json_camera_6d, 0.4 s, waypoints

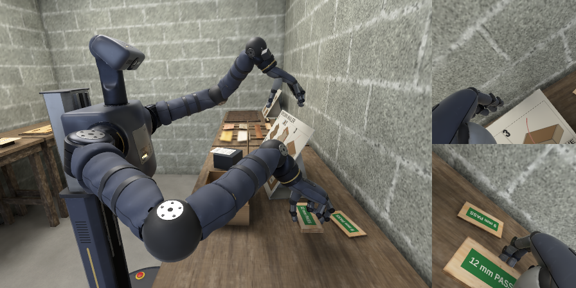R 254 203 635, 4 95 31, 100 -2 -8, 51, tips 15 13 124, 24 79 125, 6 80 125, -10 42 56, -22 42 52. L 251 -145 837, 4 95 31, -100 3 5, 96, tips 15 12 123, 21 -106 124, 4 -106 125, -13 -107 122, -28 -104 102. Base. Camera 475, -4 -95 -31
{"right": {"position": [0.254, 0.203, 0.635], "rotation": [0.075, -0.309, 0.948, 0.996, -0.018, -0.085], "gripper": 0.051, "thumb": [0.015, 0.013, 0.124], "index": [0.024, 0.079, 0.125], "middle": [0.006, 0.080, 0.125], "ring": [-0.010, 0.042, 0.056], "little": [-0.022, 0.042, 0.052]}, "left": {"position": [0.251, -0.145, 0.837], "rotation": [-0.038, 0.308, -0.951, -0.998, 0.030, 0.050], "gripper": 0.096, "thumb": [0.015, 0.012, 0.123], "index": [0.021, -0.106, 0.124], "middle": [0.004, -0.106, 0.125], "ring": [-0.013, -0.107, 0.122], "little": [-0.028, -0.104, 0.102]}, "base": [0.000, 0.000, 0.000]}

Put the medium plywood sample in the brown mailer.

{"right": {"position": [0.248, 0.123, 0.597], "rotation": [0.074, -0.309, 0.948, 0.996, -0.017, -0.083], "gripper": 0.037, "thumb": [0.016, 0.028, 0.122], "index": [0.023, 0.072, 0.124], "middle": [0.006, 0.072, 0.124], "ring": [-0.010, 0.044, 0.055], "little": [-0.022, 0.042, 0.051]}, "left": {"position": [0.251, -0.145, 0.837], "rotation": [-0.038, 0.308, -0.951, -0.998, 0.030, 0.050], "gripper": 0.096, "thumb": [0.015, 0.012, 0.123], "index": [0.021, -0.106, 0.124], "middle": [0.004, -0.106, 0.125], "ring": [-0.013, -0.107, 0.122], "little": [-0.028, -0.104, 0.102]}, "base": [0.000, 0.000, 0.000]}
